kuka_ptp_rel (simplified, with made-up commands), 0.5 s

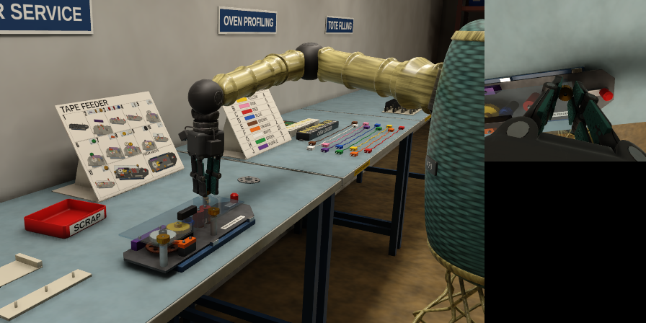R joints 100 56 75 114 92 82 -71, 676 -252 93, 0 0 -100, -79 -62 0, 21. Torso joints 619. Base. Camera 550 985 488, 3 -97 -25, -100 -3 2

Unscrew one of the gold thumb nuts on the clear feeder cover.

PTP_REL {A1 -1.21, A2 0.09, A3 1.41, A4 -0.09, A5 -0.35, A6 0.82, A7 -55.41}
GRIP(15.8)
SET_torso({t1 1.0})
